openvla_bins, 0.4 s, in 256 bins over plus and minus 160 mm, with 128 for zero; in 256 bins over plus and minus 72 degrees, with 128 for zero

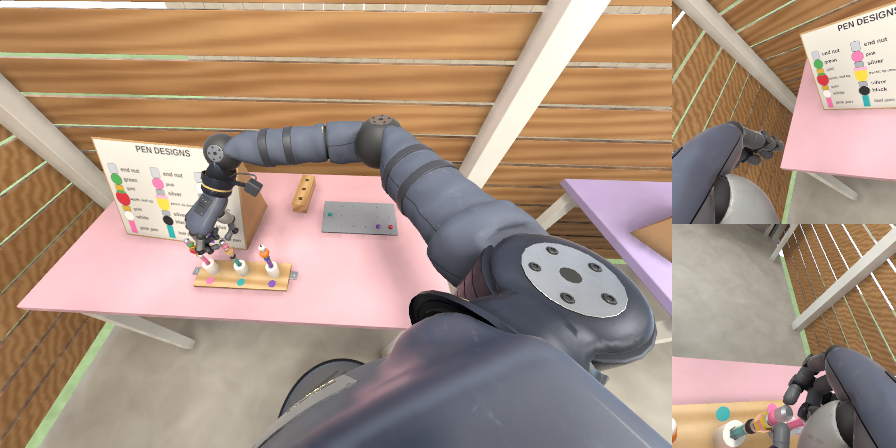R -276 49 549, 0 62 79, -59 64 -50, 8, tips 17 31 106, 18 64 107, 6 43 74, -10 40 66, -22 39 59. L -514 69 173, 0 62 79, 56 65 -51, 96, tips 15 12 123, 21 -106 124, 4 -106 125, -13 -107 122, -28 -104 102. Base. Head -34 52. Camera 620, 0 -62 -79

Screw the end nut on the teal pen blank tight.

127 130 126 128 79 67 20 128 128 128 128 128 128 128 128 128 128 128 128 128 128 128 128 128 128 128 128 128 255 128 128 128 128 128 128 128 128 128 128 128 128 128 128 128 128 128 128 128 128
